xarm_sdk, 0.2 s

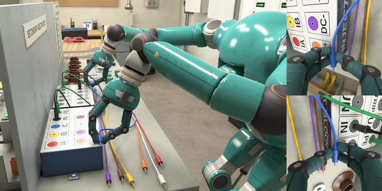R 636 -264 861, 47 -8 -88, 88 7 46, 5, tips 0 -10 145, 12 11 146, -12 12 146. L 634 246 881, 47 9 -88, -88 6 -47, 5, tips 0 10 145, 12 -12 146, -12 -13 147. Base. Camera 667 805 1189, -22 -91 -34, -97 23 1
right.set_servo_cartesian([636.5, -263.8, 861.0, 152.4, 5.7, 91.5])
right.set_gripper_position(35)
right.move_thumb(0.0, -10.4, 144.8)
right.move_index(11.5, 11.4, 145.9)
right.move_middle(-11.5, 12.4, 146.4)
left.set_servo_cartesian([633.9, 245.6, 880.8, -151.9, 6.3, -90.5])
left.set_gripper_position(35)
left.move_thumb(0.0, 10.1, 144.6)
left.move_index(11.5, -11.8, 145.9)
left.move_middle(-11.5, -12.6, 146.7)
base.move(0.0, 0.0, 0.0)

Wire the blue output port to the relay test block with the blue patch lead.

right.set_servo_cartesian([636.0, -263.3, 859.5, 153.3, 5.8, 91.8])
right.set_gripper_position(0)
right.move_thumb(0.0, 20.6, 124.3)
right.move_index(11.5, -15.5, 132.1)
right.move_middle(-11.5, -14.4, 132.5)
left.set_servo_cartesian([633.7, 245.1, 879.2, -152.9, 6.4, -90.8])
left.set_gripper_position(0)
left.move_thumb(0.0, -20.4, 124.8)
left.move_index(11.5, 14.2, 132.9)
left.move_middle(-11.5, 14.3, 132.8)
base.move(0.0, 0.1, 0.0)
